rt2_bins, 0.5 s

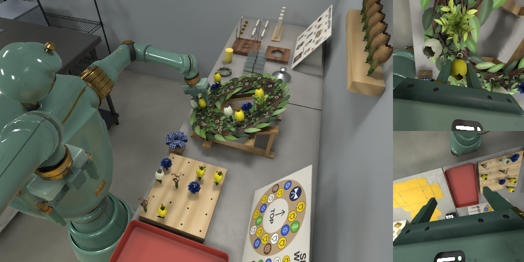R 307 -165 432, 0 0 -100, 0 100 0, 110. L 368 521 149, 35 1 -94, 94 1 35, 34. Base. Camera 662 -338 971, -24 62 -75, 94 35 -1

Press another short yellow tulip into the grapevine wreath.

0 128 128 128 128 128 128 0 132 128 119 128 128 128 190 128 128 128
